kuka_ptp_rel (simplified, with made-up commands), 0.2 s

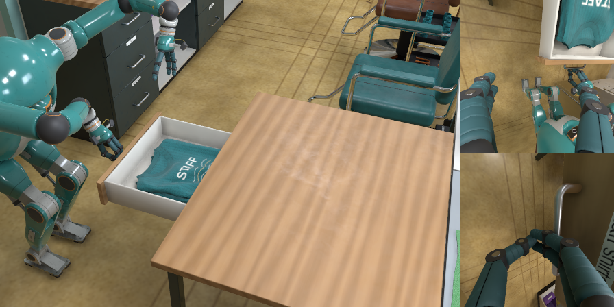R joints 127 36 -100 126 -127 84 -55, 447 6 -1, 52 1 -85, 85 1 52, 0, tips 0 -10 144, 12 -3 144, -12 -3 144. L joints 118 98 -68 100 -57 88 -55, 502 299 210, 1 -37 -93, 2 -93 37, 126, tips 0 75 146, 12 -74 146, -12 -74 147. Torso joints 272. Base. Camera 1335 -1171 1211, -27 72 -64, 93 36 1

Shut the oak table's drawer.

R: PTP_REL {A1 0.14, A2 0.48, A3 -1.46, A4 -2.48, A5 -1.91, A6 -2.15, A7 -1.25}
R: SET_middle({middle_x 0.0, middle_y 1.2, middle_z 0.1})
L: PTP_REL {A1 1.75, A2 0.16, A3 -2.62, A4 0.19, A5 0.23, A6 -0.77, A7 -0.35}
SET_torso({t1 2.3})
